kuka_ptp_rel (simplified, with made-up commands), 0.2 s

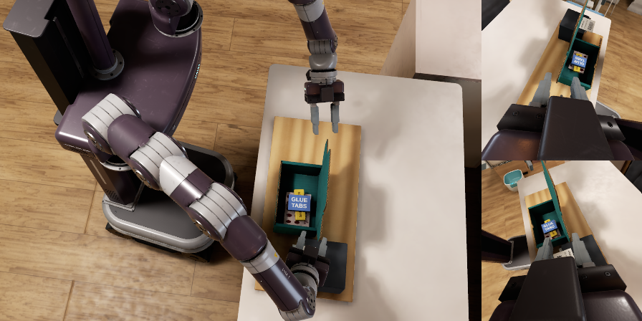R joints 26 74 -2 63 -132 -79 41, 547 -241 196, 2 80 -60, 100 -2 1, 40. L joints 6 33 45 82 -90 -49 25, 503 65 188, 30 -72 -62, -92 -38 -1, 40. Torso joints 754. Base. Camera 486 -623 1521, -12 37 -92, 95 30 0

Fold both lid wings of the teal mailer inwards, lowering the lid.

R: PTP_REL {A1 -0.88, A2 2.19, A3 -1.23, A4 -3.72, A5 -1.10, A6 -1.81, A7 1.61}
L: PTP_REL {A1 0.31, A2 1.16, A3 -1.11, A4 -0.96, A5 -2.50, A6 -1.04, A7 1.35}
